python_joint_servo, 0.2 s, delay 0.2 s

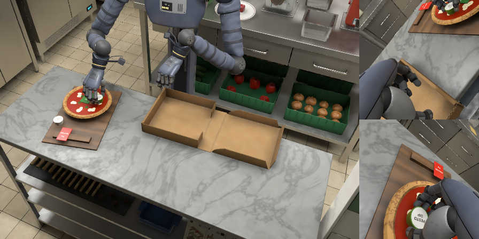R joints 14 31 -19 118 13 -89 39, 505 -249 65, 0 0 -100, 98 -19 0, 36, tips 15 20 125, 21 70 125, 4 72 126, -12 65 122, -28 67 109. L joints 22 18 -41 132 20 -97 22, 403 34 118, 0 0 -100, -84 55 0, 29, tips 15 -16 124, 15 -78 125, 6 -43 74, -10 -40 66, -21 -39 60. Torso joints 769. Base. Camera 1566 334 1149, -68 -14 -72, -21 98 1
right.servo_j([0.239, 0.545, -0.336, 2.067, 0.229, -1.545, 0.680])
right.gripper.move(0.036)
right.move_thumb(0.015, 0.020, 0.125)
right.move_index(0.021, 0.070, 0.125)
right.move_middle(0.004, 0.072, 0.126)
right.move_ring(-0.012, 0.065, 0.122)
right.move_little(-0.028, 0.067, 0.109)
left.servo_j([0.383, 0.319, -0.717, 2.304, 0.354, -1.701, 0.388])
left.gripper.move(0.029)
left.move_thumb(0.015, -0.016, 0.124)
left.move_index(0.015, -0.078, 0.125)
left.move_middle(0.006, -0.043, 0.074)
left.move_ring(-0.010, -0.040, 0.066)
left.move_little(-0.021, -0.039, 0.060)
torso.move(0.769)
base.move(0.000, 0.000, 0.000)

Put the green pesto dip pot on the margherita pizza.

right.servo_j([0.375, 0.585, -0.262, 1.948, 0.358, -1.554, 0.576])
right.gripper.move(0.062)
right.move_thumb(0.015, 0.008, 0.125)
right.move_index(0.021, 0.085, 0.125)
right.move_middle(0.004, 0.085, 0.126)
right.move_ring(-0.012, 0.085, 0.122)
right.move_little(-0.028, 0.088, 0.109)
left.servo_j([0.384, 0.318, -0.717, 2.303, 0.354, -1.701, 0.389])
left.move_index(0.016, -0.077, 0.125)
left.move_ring(-0.010, -0.040, 0.067)
left.move_little(-0.021, -0.039, 0.059)
